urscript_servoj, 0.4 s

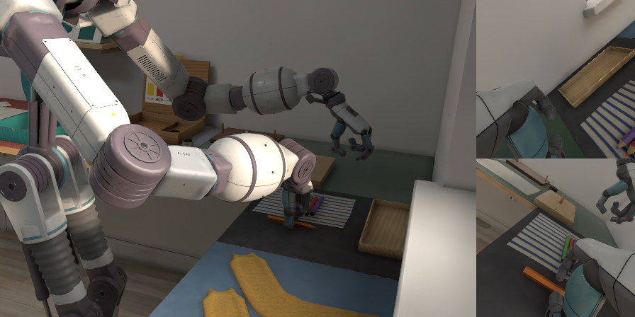R joints 54 27 -74 86 68 -47 -26, 611 60 4, 0 0 -100, 27 96 0, 12, tips 24 35 133, 26 81 135, 9 55 93. L joints 34 29 -13 85 41 -70 -13, 760 323 116, 0 1 -100, -93 38 0, 14, tips 24 -34 133, 26 -83 135, 8 -54 93. Torso joints 568. Base. Camera 648 -1210 622, -14 93 -33, 99 16 3
servoj([0.9429, 0.4796, -1.2887, 1.5047, 1.1937, -0.8275, -0.4479]) # right
rq_move(229) # right
set_thumb([0.024, 0.035, 0.133]) # right
set_index([0.026, 0.081, 0.135]) # right
set_middle([0.009, 0.055, 0.093]) # right
servoj([0.6017, 0.5040, -0.2293, 1.4833, 0.7122, -1.2289, -0.2317]) # left
rq_move(224) # left
set_thumb([0.024, -0.034, 0.133]) # left
set_index([0.026, -0.083, 0.135]) # left
set_middle([0.008, -0.054, 0.093]) # left
set_torso([0.568])
set_base([0.000, 0.000, 0.0000])

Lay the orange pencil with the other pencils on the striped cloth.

servoj([0.9348, 0.4748, -1.2901, 1.4918, 1.1910, -0.8168, -0.4572]) # right
set_index([0.025, 0.081, 0.135]) # right
servoj([0.6025, 0.5037, -0.2294, 1.4821, 0.7126, -1.2287, -0.2323]) # left
rq_move(223) # left
